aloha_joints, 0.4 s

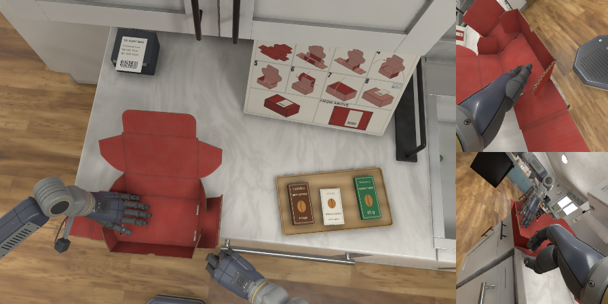R joints 91 67 -86 121 105 -54 -52, 397 -182 1010, 32 26 -91, 33 87 36, 20, tips 15 29 124, 23 64 125, 7 64 125, -10 40 66, -22 39 59. L joints 41 80 -86 84 94 -76 -44, 488 141 932, -1 26 -97, -8 96 26, 30, tips 55 -104 74, 27 -144 97, 4 -154 101, -18 -145 97, -39 -120 89. Torso joints 578. Base. Camera 381 -195 1990, 30 3 -95, 11 -99 1
[0.710, 1.388, -1.502, 1.474, 1.636, -1.329, -0.769, 0.31, 0.055, -0.104, 0.074, 0.027, -0.144, 0.097, 0.004, -0.154, 0.101, -0.018, -0.145, 0.097, -0.039, -0.120, 0.089, 1.589, 1.165, -1.507, 2.103, 1.833, -0.950, -0.904, 0.21, 0.015, 0.029, 0.124, 0.023, 0.064, 0.125, 0.007, 0.064, 0.125, -0.010, 0.040, 0.066, -0.022, 0.039, 0.059, 0.578, 0.000, 0.000, 0.000]

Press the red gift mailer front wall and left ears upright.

[0.681, 1.401, -1.527, 1.455, 1.619, -1.350, -0.749, 0.16, 0.055, -0.104, 0.074, 0.027, -0.144, 0.096, 0.004, -0.142, 0.113, -0.018, -0.145, 0.098, -0.040, -0.123, 0.085, 1.564, 1.016, -1.437, 1.806, 2.087, -1.200, -1.484, 0.21, 0.015, 0.029, 0.124, 0.023, 0.064, 0.125, 0.007, 0.064, 0.125, -0.010, 0.040, 0.066, -0.021, 0.039, 0.059, 0.578, 0.000, 0.000, 0.000]
